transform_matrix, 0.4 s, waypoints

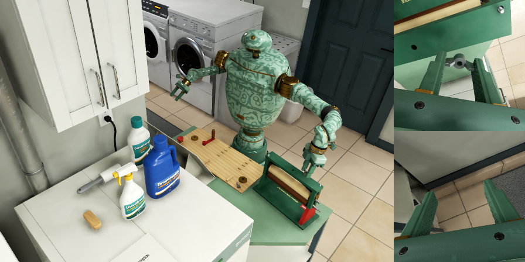R 240 -531 875, 74 -16 -65, -21 -98 1, 62. L 472 604 1091, 15 -7 -99, 62 79 4, 35. Base. Camera 1539 960 2098, -57 -55 -61, -70 71 1
right matrix: 0.637 -0.209 0.742 0.240 -0.131 -0.978 -0.164 -0.531 0.760 0.007 -0.650 0.875; gripper: 0.062
left matrix: -0.773 0.616 0.149 0.472 0.613 0.787 -0.070 0.604 -0.160 0.037 -0.986 1.091; gripper: 0.035
base: 0.000 0.000 0.000

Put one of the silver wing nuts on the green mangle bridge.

right matrix: 0.637 -0.210 0.742 0.241 -0.131 -0.978 -0.164 -0.532 0.760 0.007 -0.650 0.874
left matrix: -0.849 0.529 0.005 0.451 0.529 0.849 -0.002 0.670 -0.006 0.001 -1.000 1.077; gripper: 0.001
